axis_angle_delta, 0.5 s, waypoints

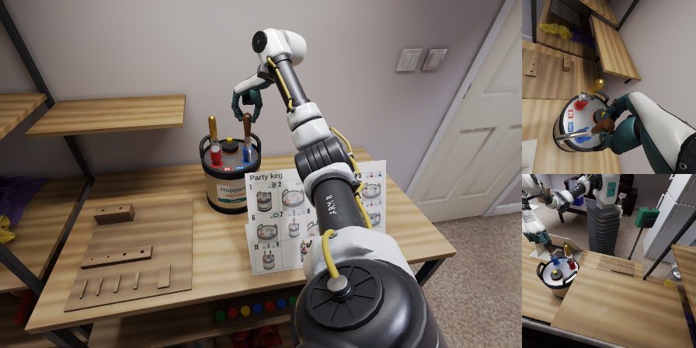R 468 -636 352, -1 0 -100, 99 16 -1, 23, tips 15 29 124, 23 67 125, 6 66 124, -10 40 63, -21 39 56. Base. Head -56 38. Camera 54 -78 699, 42 -65 -63, -83 -56 2

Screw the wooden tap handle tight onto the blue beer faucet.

position: -0.1 0.1 0.0; rotation: -0.01 0.01 -1.00 50.2; gripper: 0.7; thumb: 0.2 0.7 -0.2; index: 0.0 -0.3 -0.1; middle: 0.0 -0.3 -0.1; ring: 0.0 0.0 -0.5; little: 0.0 0.1 -0.4
base: 0.0 0.0 0.0
